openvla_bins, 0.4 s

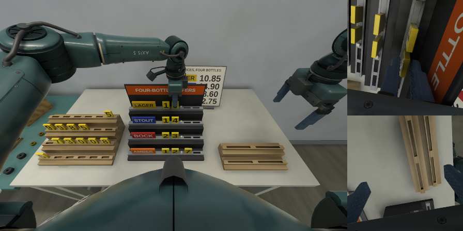R 372 -14 400, 1 67 75, 0 75 -67, 110. L 6 -59 525, 0 67 74, 0 -74 67, 16. Base. Head 0 48. Camera 532, 0 -67 -74

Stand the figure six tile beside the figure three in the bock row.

128 128 128 128 128 128 255 124 117 114 128 128 128 37 128 128 128 128 128
